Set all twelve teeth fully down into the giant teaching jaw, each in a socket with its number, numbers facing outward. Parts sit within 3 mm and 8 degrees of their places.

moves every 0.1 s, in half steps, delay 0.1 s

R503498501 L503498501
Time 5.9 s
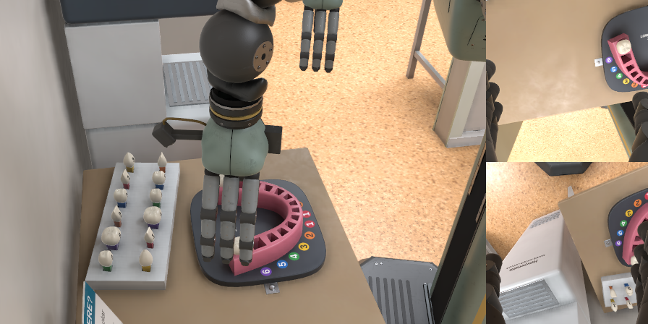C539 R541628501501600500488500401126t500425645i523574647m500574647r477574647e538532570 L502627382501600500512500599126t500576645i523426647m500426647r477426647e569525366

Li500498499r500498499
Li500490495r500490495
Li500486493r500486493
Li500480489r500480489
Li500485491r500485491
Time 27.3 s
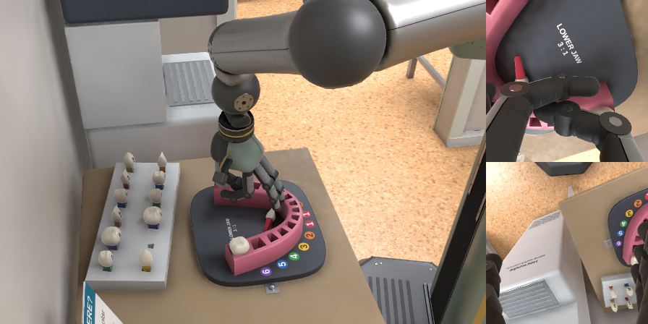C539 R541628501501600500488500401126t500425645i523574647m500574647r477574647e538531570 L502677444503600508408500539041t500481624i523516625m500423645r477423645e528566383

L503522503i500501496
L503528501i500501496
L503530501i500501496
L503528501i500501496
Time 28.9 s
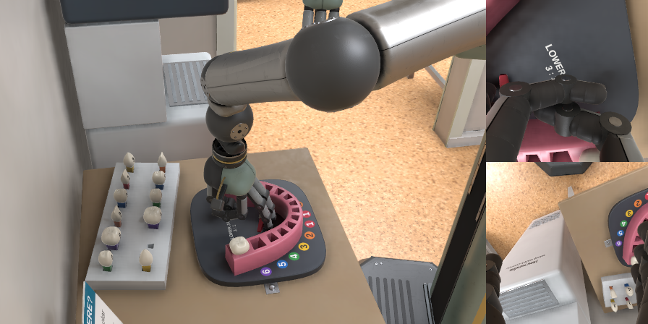C539 R541628501501600500488500401126t500425645i523574647m500574647r477574647e538531570 L498688442500600508404498527041t500481624i523518616m500423645r477423645e528573383

L473494476497468508500e504496494
L472494475497472508500
L472494475496476506500
L473494481498486505500
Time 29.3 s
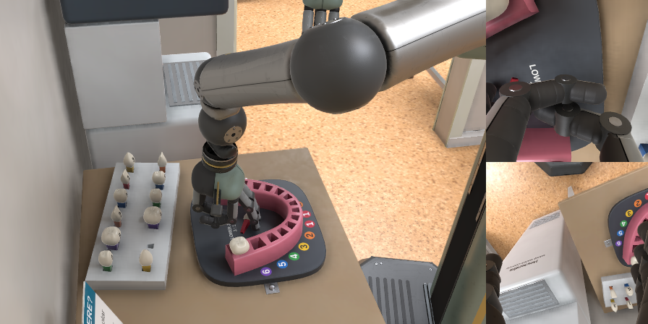C539 R541628501501600500488500401126t500425645i523574647m500574647r477574647e538531570 L491687436493600505400493505041t500481624i523518616m500423645r477423645e529573381

L471494488499496507500
L470494491499500507500
L471494492500500506500
L474494493500500506500
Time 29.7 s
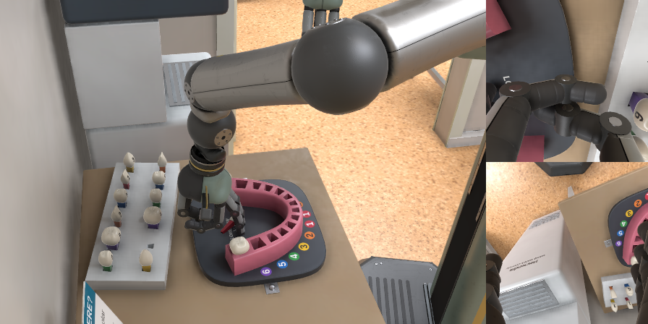C539 R541628501501600500488500401126t500425645i523574647m500574647r477574647e538531570 L484687433489599504401489501041t500481624i523518616m500423645r477423645e529573381

L475494493500500506500
L481494495500500504500
L485496495499500503500
L490496497499500503500
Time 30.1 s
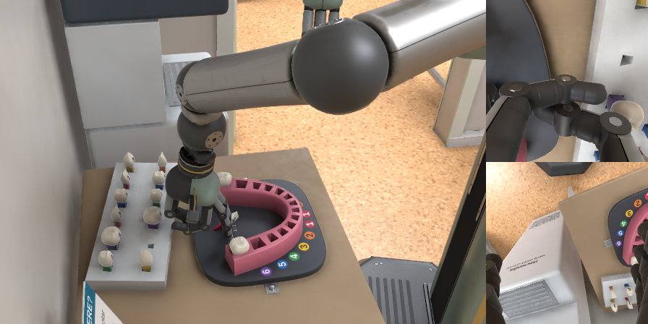C539 R541628501501600500488500401126t500425645i523574647m500574647r477574647e538531570 L479686431485599504401485501041t500481624i523518616m500423645r477423645e530573381

L496498500
hold
L503498501
hold
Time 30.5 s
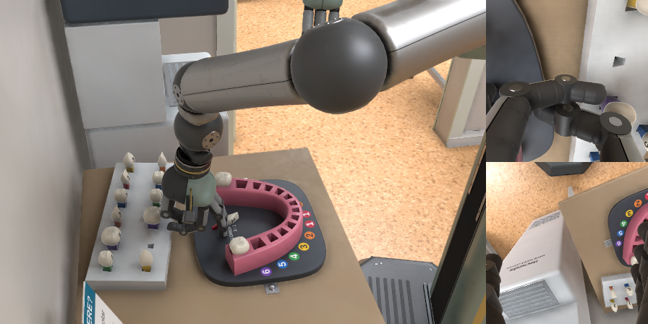C539 R541628501501600500488500401126t500425645i523574647m500574647r477574647e538531570 L478686431485599504401484501041t500481624i523518616m500423645r477423645e529573381

hold
L500496504501504502500
L496496512500512504500
L492494523500522506500
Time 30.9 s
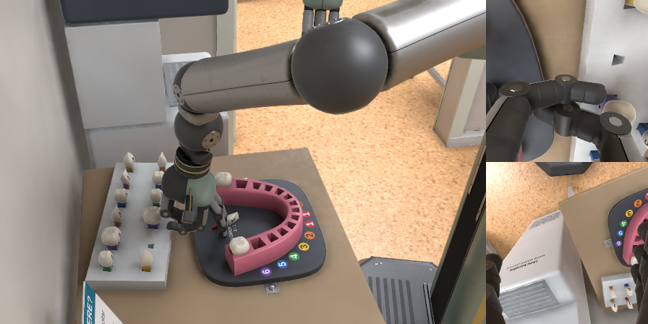C539 R541628501501600500488500401126t500425645i523574647m500574647r477574647e538531570 L477686431484599504401484504041t500481624i523518616m500423645r477423645e529573381

L489492532501530508500
L491490541502538510500e490492513
L494490548503542512500e488490513
L497490546503540512500
